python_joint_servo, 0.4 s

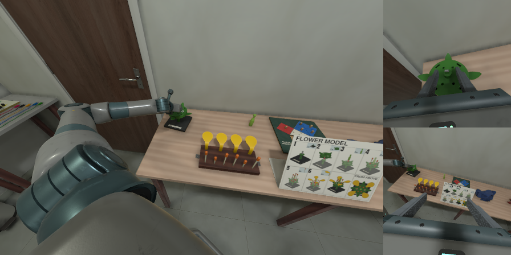R joints 30 99 36 123 -50 84 14, 351 -358 1480, 63 46 -62, 60 -80 2, 128. L joints 18 76 -32 112 -158 59 73, 626 604 984, 71 35 -61, 44 -90 0, 54. Torso joints 786. Base. Head 39 44. Camera 116 52 1515, 56 46 -70, 63 -77 0
right.servo_j([0.526, 1.736, 0.620, 2.143, -0.872, 1.464, 0.238])
right.gripper.move(0.128)
left.servo_j([0.314, 1.318, -0.556, 1.957, -2.754, 1.025, 1.274])
left.gripper.move(0.054)
torso.move(0.786)
base.move(0.000, 0.000, 0.000)
head.move(0.686, 0.769)

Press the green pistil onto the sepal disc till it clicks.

right.servo_j([0.525, 1.736, 0.620, 2.142, -0.873, 1.463, 0.238])
left.servo_j([0.336, 1.310, -0.554, 2.054, -2.742, 1.094, 1.253])
